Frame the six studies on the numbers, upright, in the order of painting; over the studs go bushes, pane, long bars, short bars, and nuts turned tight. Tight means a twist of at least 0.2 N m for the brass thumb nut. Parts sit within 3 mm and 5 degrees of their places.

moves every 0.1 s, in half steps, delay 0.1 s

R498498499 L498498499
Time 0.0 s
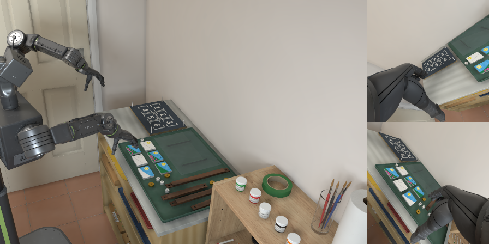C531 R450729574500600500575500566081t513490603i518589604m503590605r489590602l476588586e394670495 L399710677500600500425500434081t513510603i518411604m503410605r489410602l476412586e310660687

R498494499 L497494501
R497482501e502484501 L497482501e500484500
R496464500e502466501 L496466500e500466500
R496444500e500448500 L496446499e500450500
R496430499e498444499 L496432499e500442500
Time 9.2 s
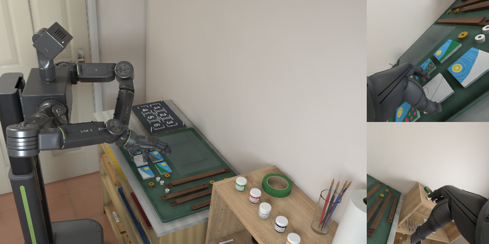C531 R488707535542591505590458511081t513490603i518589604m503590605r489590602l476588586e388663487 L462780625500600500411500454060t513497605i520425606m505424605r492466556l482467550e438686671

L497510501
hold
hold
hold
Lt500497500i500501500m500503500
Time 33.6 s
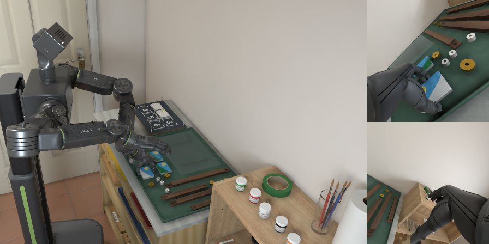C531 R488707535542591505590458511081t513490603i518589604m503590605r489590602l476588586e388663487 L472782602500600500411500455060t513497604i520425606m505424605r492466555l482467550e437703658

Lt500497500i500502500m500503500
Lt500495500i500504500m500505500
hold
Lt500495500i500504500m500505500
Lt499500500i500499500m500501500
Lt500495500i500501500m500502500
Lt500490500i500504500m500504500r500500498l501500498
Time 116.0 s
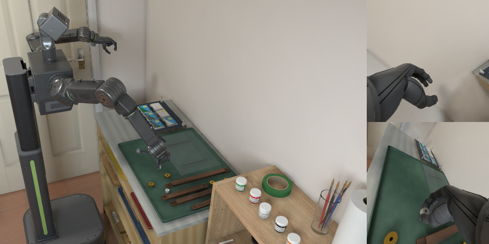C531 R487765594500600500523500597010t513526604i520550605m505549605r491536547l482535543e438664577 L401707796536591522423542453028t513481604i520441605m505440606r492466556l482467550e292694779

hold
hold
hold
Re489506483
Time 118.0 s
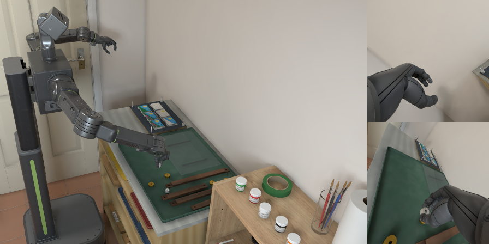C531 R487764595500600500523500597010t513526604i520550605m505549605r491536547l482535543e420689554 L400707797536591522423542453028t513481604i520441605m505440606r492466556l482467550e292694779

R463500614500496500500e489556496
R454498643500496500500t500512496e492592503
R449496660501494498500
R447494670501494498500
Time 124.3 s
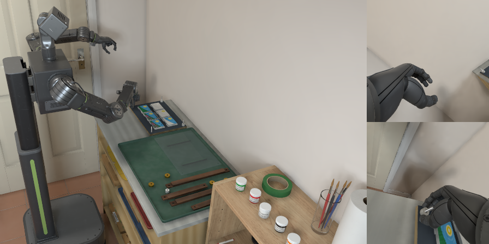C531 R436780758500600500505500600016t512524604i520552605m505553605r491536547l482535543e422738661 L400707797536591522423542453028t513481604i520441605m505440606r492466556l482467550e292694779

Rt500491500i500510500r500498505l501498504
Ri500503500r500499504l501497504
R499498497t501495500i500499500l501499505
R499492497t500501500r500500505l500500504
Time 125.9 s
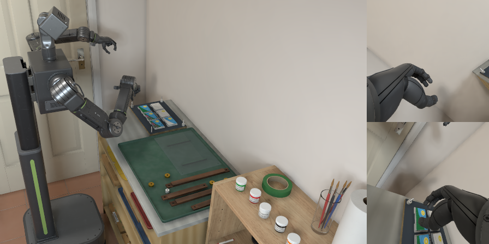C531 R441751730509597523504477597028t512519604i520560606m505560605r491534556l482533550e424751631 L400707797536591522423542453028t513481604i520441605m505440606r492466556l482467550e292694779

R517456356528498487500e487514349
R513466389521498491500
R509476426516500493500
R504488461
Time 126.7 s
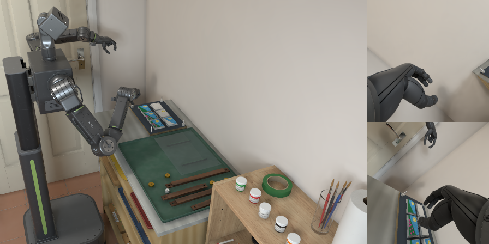C531 R444743706516590539501460592028t512519604i520560606m505560605r491534556l482533550e421753608 L400707797536591522423542453028t513481604i520441605m505440606r492466556l482467550e292694779

hold
R497500497500498500500
R494500500500492500500
R489500502501486498500
R481498504503478497500e517486489
R475498503506470496500e522482481
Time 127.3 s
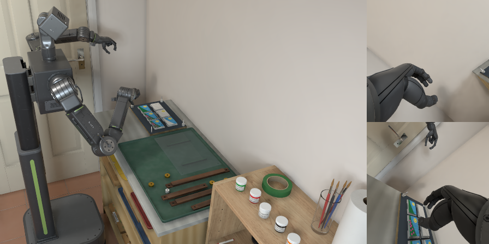C531 R443743707515590540497460592028t512519604i520560606m505560605r491534556l482533550e422753608 L400707797536591522423542453028t513481604i520441605m505440606r492466556l482467550e292694779

R470498501508464497500e526476476
R466498500510458497500e530472473
R465494497514456497500e531466469
R468490494520454499500e535460464
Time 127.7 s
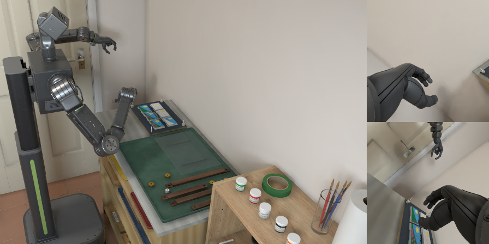C531 R439743708508588546479457588028t512519604i520560606m505560605r491534556l482533550e427748604 L400707797536591522423542453028t513481604i520441605m505440606r492466556l482467550e292694779

R474484490525456503500e537454459
R486478486528462506500e539448455
R501470481531470508500e536442452
R521464478534482511500e533438448
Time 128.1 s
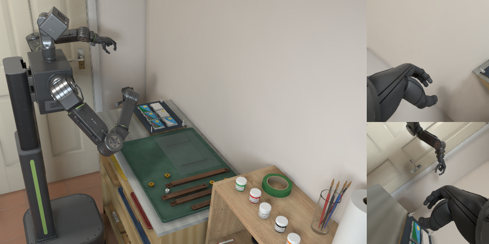C531 R434741707497583555461448576028t512519604i520560606m505560605r491534556l482533550e431743599 L400707797536591522423542453028t513481604i520441605m505440606r492466556l482467550e292694779

R546460475538496512500e530432445
R576458469537512514500e527428442
R609460462534530513500e522424438
R641464451527548513500e515420437
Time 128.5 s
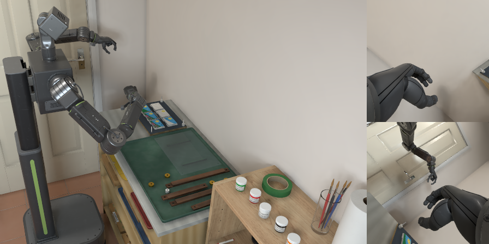C531 R439735704489571570460432562028t512519604i520560606m505560605r491534556l482533550e436733590 L400707797536591522423542453028t513481604i520441605m505440606r492466556l482467550e292694779

R670474437520564510500e508420435
R694486414512576507500e500418434
R711502386500588504500e493420435
R719516353488596504500e485420434
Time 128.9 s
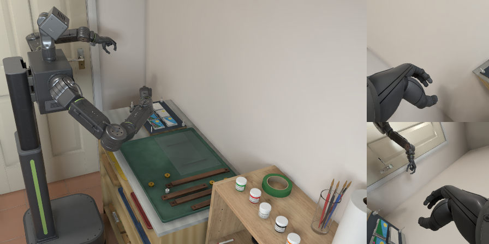C531 R469730695511560579486422561028t512519604i520560606m505560605r491534556l482533550e438717577 L400707797536591522423542453028t513481604i520441605m505440606r492466556l482467550e292694779

R713530318474600507500e476420433
R696542286464598510500
R667552260457594518500e462432438
R631556242455588523500e455438440
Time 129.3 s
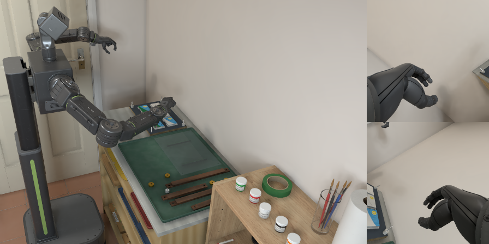C531 R504735666545570555524431568028t512519604i520560606m505560605r491534556l482533550e434705567 L400707797536591522423542453028t513481604i520441605m505440606r492466556l482467550e292694779

R591558235453580533500e452444445
R551558239455570539500
R514552251461558545500
R483546271469548548500
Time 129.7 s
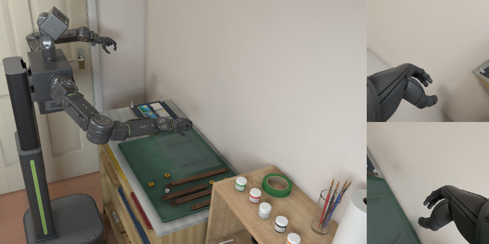C531 R519745624547587515563455564028t512519604i520560606m505560605r491534556l482533551e426696558 L400707797536591522423542453028t513481604i520441605m505440606r492466556l482467550e292693779

R460540298477538549500
R444532327487530546500
R436526355494522543500e453476471
R434518381500516539500e454484474 Le503506499
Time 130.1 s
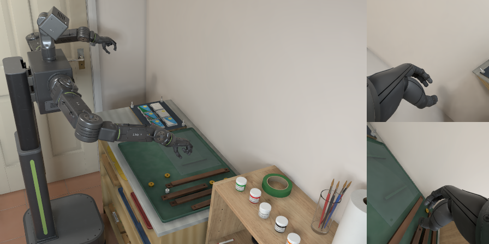C531 R513752591524597496583482552028t512519604i520560606m505560605r491534556l482533551e417690552 L400707797536591522423542453028t513481604i520441605m505440606r492466556l482467550e292694779

R436512405504512534500e459488478
R443506427507508526500e464492482
R451504445508504523500e472492485
R460502459507502516500e479496488
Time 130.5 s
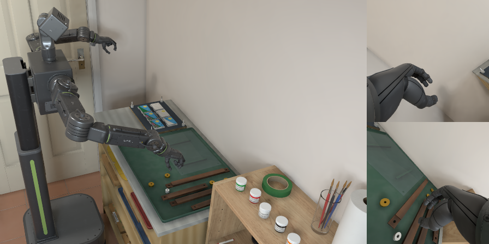C531 R503754576506600497589496546028t512519604i520560606m505560605r491534556l482533551e411689549 L400707797536591522423542453028t513481604i520441605m505440606r492466556l482467550e293694779

R471500474506502511500
R482500485
hold
hold
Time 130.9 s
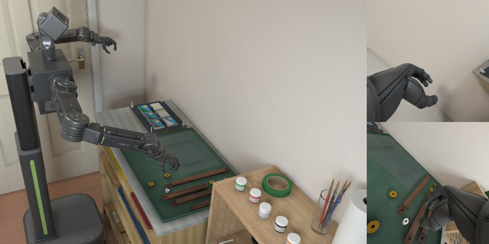C531 R499755571501600500589500545028t512519604i520560606m505560605r491534556l482533551e409688548 L400707797536591522423542453028t513481604i520441605m505440606r492466556l482467550e293694779

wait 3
R497498501
R497498503
hold
R497498503
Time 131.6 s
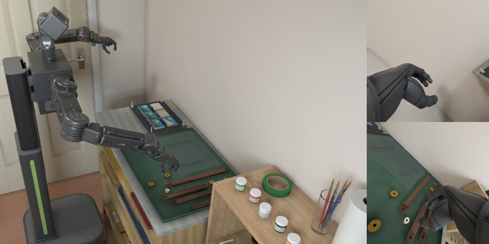C531 R499755572500600500589500545028t512519604i520560606m505560605r491534556l482533551e409688548 L400707797536591522423542453028t513481604i520441605m505440606r492466556l482467550e293694779

hold
hold
hold
R498502499
R498508499
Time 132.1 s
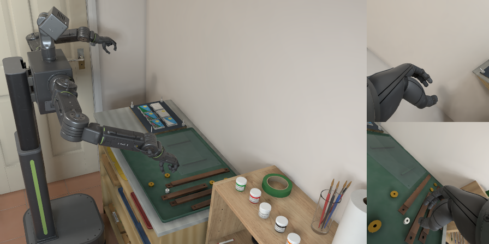C531 R499755572500600500589500545028t512519604i520560606m505560605r491534556l482533551e409688548 L400707797536591522423542453028t513481604i520441605m505440606r492466556l482467550e293694779

R498526499
R498542499
R499562497
R499572497
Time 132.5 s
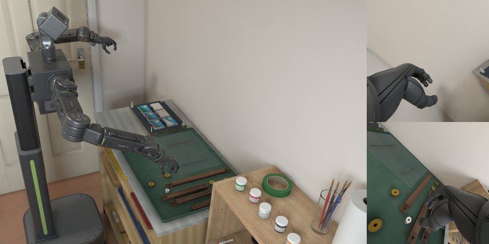C531 R499760572500600500589500545028t512519604i520560606m505560605r491534556l482533551e411689549 L400707797536591522423542453028t513481604i520441605m505440606r492466556l482467550e293694779

R500574496
R499568497
R499550497
R498532499
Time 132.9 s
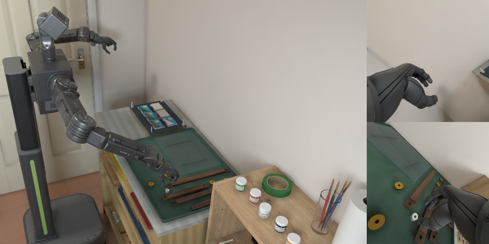C531 R499772571500600500589500545028t512519604i520560606m505560605r491534556l482533551e415691551 L400707797536591522423542453028t513481604i520441605m505440606r492466556l482467550e293694779

R498514499
hold
hold
hold
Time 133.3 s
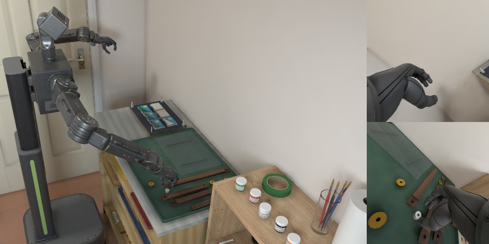C531 R499774571500600500589500545028t512519604i520560606m505560605r491534556l482533551e416692551 L400707797536591522423542453028t513481604i520441605m505440606r492466556l482467550e292694779

R498506499
R498516499
R498530499
R498540499
R498540499
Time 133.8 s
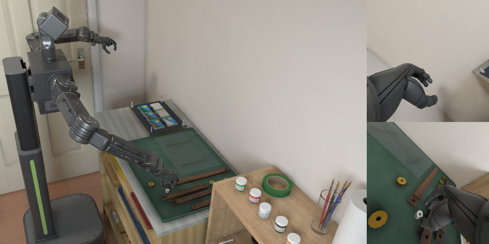C531 R499777571500600500589500545028t512519604i520560606m505560605r491534556l482533551e417693552 L400707797536591522423542453028t513481604i520441605m505440606r492466556l482467550e293694779

R498534499
R498520499
hold
hold
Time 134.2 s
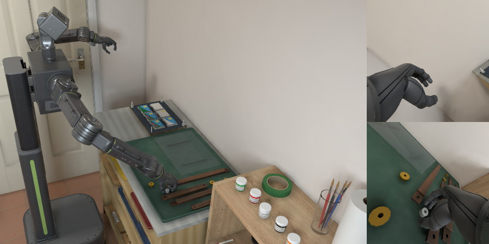C531 R499782571500600500589500545028t512519604i520560606m505560605r491534556l482533551e419695554 L400707797536591522423542453028t513481604i520441605m505440606r492466556l482467550e292694779

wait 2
Rt500505501i500494500m500495500
hold
Rt500505500i500494500m500495500
Rt500506500i500493500m500495500
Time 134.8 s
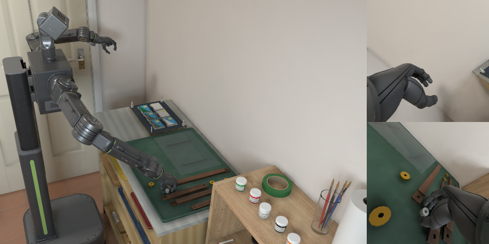C531 R499782571500600500589500545022t512522605i520556606m505556605r491534556l482533551e419695554 L400707797536591522423542453028t513481604i520441605m505440606r492466556l482467550e292694779

Rt500506500i500494500m500495500
Rt500505500i500493500m500495500
Rt500501499i500498499m500495500
Rt501506498i499496498m500498499l500500499
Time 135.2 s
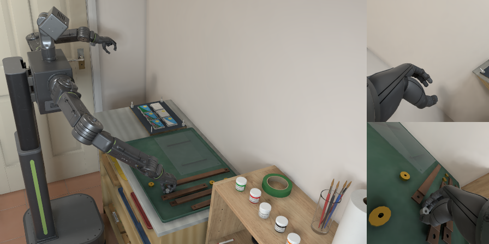C531 R499782571500600500589500545012t512526605i520550607m505551606r491534556l482533551e419695554 L400707797536591522423542453028t513481604i520441605m505440606r492466556l482467550e293694779

Rt501512497i499495498m500497498r500500498l501500498
Rt502516495i499493498m500496497
R498496499r500500497l501500498
R497488501m500494498l501500498
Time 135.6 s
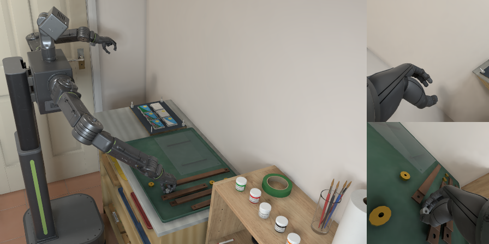C531 R499782571500600500589500545010t513527605i520550606m505551605r491534554l482533549e419695554 L400707797536591522423542453028t513481604i520441605m505440606r492466556l482467550e292694779

R497472503t501509498i499494498m500495498r500500498
R497448507r500500498l500500498
R492442527r500500498l500500498
R484456558t501510497r500500498
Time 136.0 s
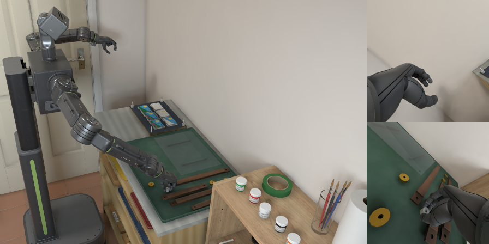C531 R499777572500600500589500545011t512527605i521549606m505551605r492534551l482533546e417693552 L400707797536591522423542453028t513481604i520441605m505440606r492466556l482467550e292694779

R477476598
R468492633t502511497r500500498l500500498
R463496657t502512496i498494498m499494497
R461498667t502514496i498493498r500501498l500501498
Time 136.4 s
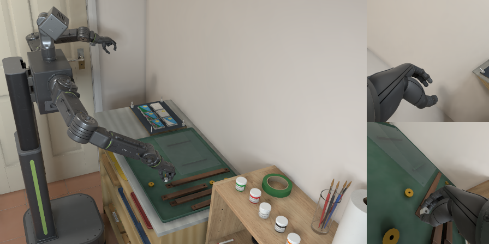C531 R495774587500600499589501545010t512527605i521549606m505551605r492533549l482533545e416692552 L400707797536591522423542453028t513481604i520441605m505440606r492466556l482467550e293694779

R460496671
R460498671t502513496
R460498671r500501499l500501499
R460498671e571532555
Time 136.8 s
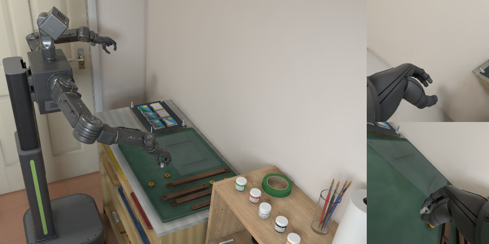C531 R490774610500600499589501545010t512528605i520549606m504551605r492534548l482534543e421694555 L400707797536591522423542453028t513481604i520441605m505440606r492466556l482467550e292694779

R460492671502498501500
R460482671
R460468671
R458454670
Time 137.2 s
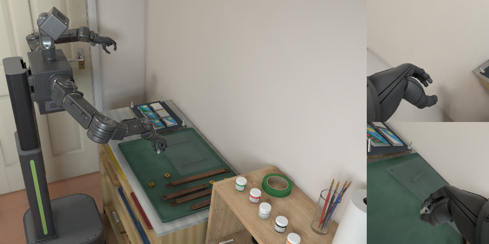C531 R484773637500600500589501546010t512528605i520549606m504551605r492535547l482535542e432700564 L400707797536591522423542453028t513481604i520441605m505440606r492466556l482467550e293694779

R458450670501500498500
R457456672e576524630
R460474667e569524638
R462490655
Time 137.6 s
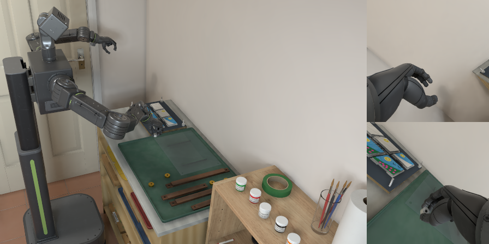C531 R476766668500600500589500546010t512528605i520549606m504551605r492535547l482535542e447705586 L400707797536591522423542453028t513481604i520441605m505440606r492466556l482467550e292694779

R468506627
R476520589
R485524550t502509498i499494498m501496499r499501500
R492518521
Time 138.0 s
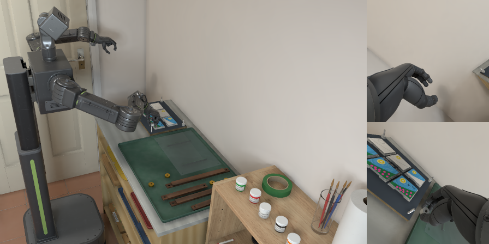C531 R472766687500600500589500546010t512528605i520549606m504551605r492535547l482535542e452709600 L400707797536591522423542452028t513481604i520441605m505440606r492466556l482467550e292694779

Rt501509497
Rt501510497l500500501
hold
hold
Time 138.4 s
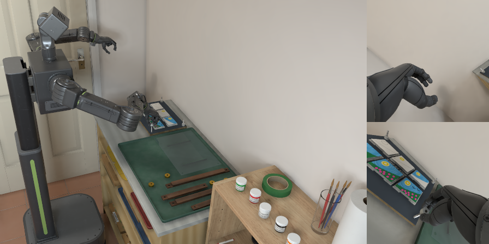C531 R471768689500600500589500546011t512527605i521549606m506551606r491536547l481535543e452710603 L400707797536591522423542453028t513481604i520441605m505440606r492466556l482467550e292694779

R499500497
hold
R500502496
hold
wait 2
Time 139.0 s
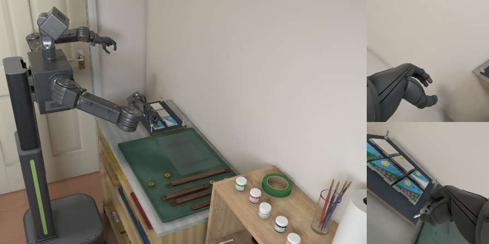C531 R471769689500600500589500546011t512527605i521549606m506551606r491536547l481535543e452711603 L400707797536591522423542453028t513481604i520441605m505440606r492466556l482467550e292694779

hold
R499502497t503510497m499495498
R497506497
R497510497
R499514497
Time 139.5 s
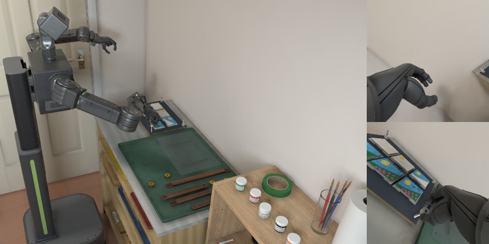C531 R471770689500600500589500546010t513527605i521549606m505551605r491536547l481535543e452711603 L400707797536591522423542453028t513481604i520441605m505440606r492466556l482467550e292694779

hold
hold
hold
hold
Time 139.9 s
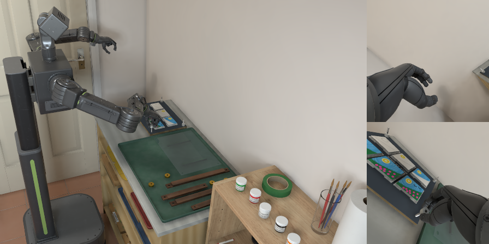C531 R471771689500600500589500546010t513527605i521549606m505551605r491536547l481535543e451712603 L400707797536591522423542453028t513481604i520441605m505440606r492466556l482467550e292694779

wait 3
R498498499
hold
hold
R499516497
R499532497t501510497i498494498
R499546497
R499546497
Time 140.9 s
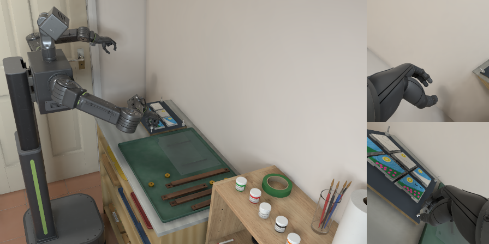C531 R471774689500600500589500546010t513527605i520549606m505551605r491536547l481535543e451713604 L400707797536591522423542453028t513481604i520441605m505440606r492466556l482467550e292694779

R499534497e497512507
R499522497
hold
hold
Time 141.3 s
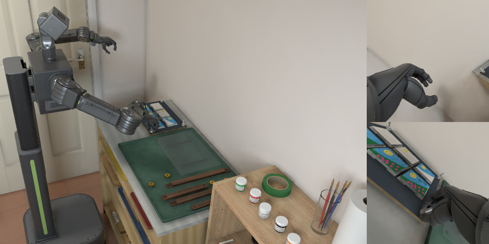C531 R471779689500600500589500546011t513527605i520549606m505551605r491536547l481535543e450715605 L400707797536591522423542453028t513481604i520441605m505440606r492466556l482467550e292694779

hold
hold
Rt500505499i499497499m500498499
Rt500499500i500499500m500499500
Ri500501500m500501500
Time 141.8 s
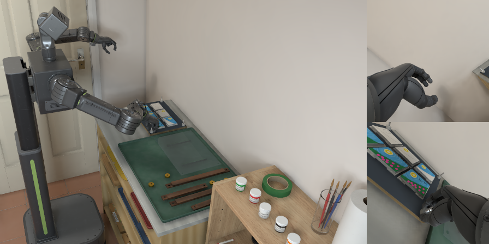C531 R471780689500600500589500546012t513526605i520550606m505551605r491536547l481535543e450715605 L400707797536591522423542452028t513481604i520441605m505440606r492466556l482467550e292694779

Rt500499500i500502500m500502500
Rt500499500i500503500m500503500
Rt500498500i500503500m500503500
Rt500493500i500511500m500508500r500500501l501499502
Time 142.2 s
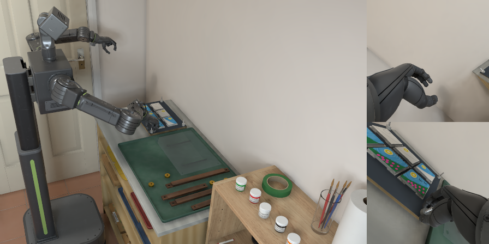C531 R471780689500600500589500546016t512524605i520552606m505554606r491536547l481535543e450715605 L400707797536591522423542453028t513481604i520441605m505440606r492466556l482467550e292694779

Rt500494500i500509500m500506500r501497503l500499503
Rt500496499i500507499r501498505
Ri500502499r500499503l500499502
Ri500500499r500500502l501500502
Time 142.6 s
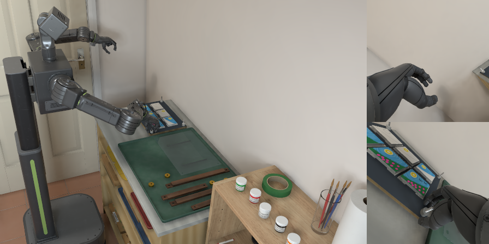C531 R471780689500600500589500546029t512519605i520561605m505560606r492534551l481534546e450715605 L400707797536591522423542453028t513481604i520441605m505440606r492466556l482467550e292694779

Ri500499500r500501503l501499503
R499492497r500500504l501499503
R499482497r500500502
R499458497r500500501
R498428499
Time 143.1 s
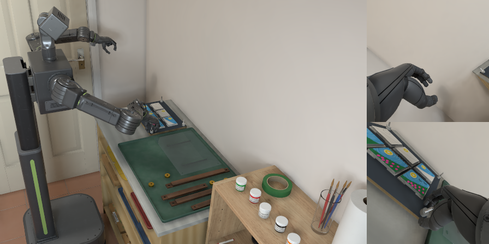C531 R471778689500600500589500546029t512519604i520560605m505560606r492534555l482532550e451714604 L400707797536591522423542453028t513481604i520441605m505440606r492466556l482467550e292694779

R498416499
R499424497
R499448497
hold
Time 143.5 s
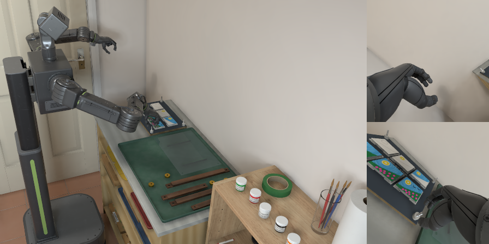C531 R471768689500600500589500546029t512519604i520560605m505560606r492534555l482532550e452711603 L400707797536591522423542453028t513481604i520441605m505440606r492466556l482467550e292694779

hold
hold
hold
B500499500
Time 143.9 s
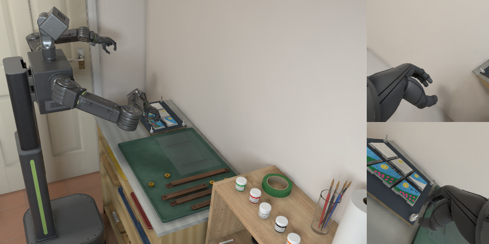C531 R471764689500600500589500546029t512519604i520560605m505560606r492534555l482532550e452709603 L400707797536591522423542453028t513481604i520441605m505440606r492466556l482467550e292694779

B500491500
B500476499
B501460499
B501449498
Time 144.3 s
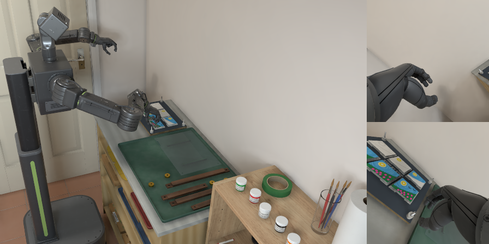C531 R473764685501600499589500546029t512519604i520560605m505560606r492534555l482532550e454709599 L402708794536591521423542452028t513481604i520441605m505440606r492466556l482467550e294694776

B501445498
B500449498
B500460499
B500476499
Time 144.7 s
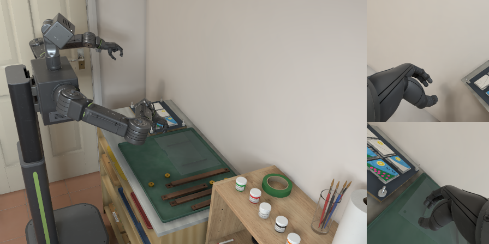C531 R485765663500600501589500545029t512519604i520560605m505560606r492534555l482532550e463709579 L414706771536591522422542453028t513481604i520441605m505440606r492466556l482467550e305694757

hold
hold
hold
hold
